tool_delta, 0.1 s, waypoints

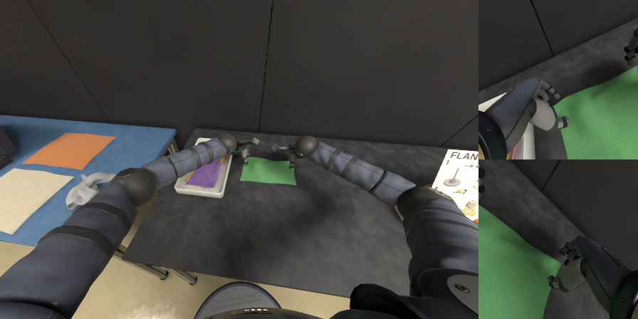R 243 552 518, 9 100 2, 14 -3 99, 28, tips 15 17 124, 15 77 125, 6 44 74, -10 40 66, -21 39 59. L 41 554 544, 31 95 0, -13 4 -99, 28, tips 15 -17 124, 15 -76 126, 6 -43 74, -10 -40 66, -21 -39 60. Base. Head -8 46. Camera 581, 0 72 70, 100 0 0

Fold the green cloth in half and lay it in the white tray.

R500496505499500501501t500499500i500500500m500500499r500500499l500500500 L500508503502500500501t500501500i500500500m499500501r500500500l499500500 B500500500 E504500
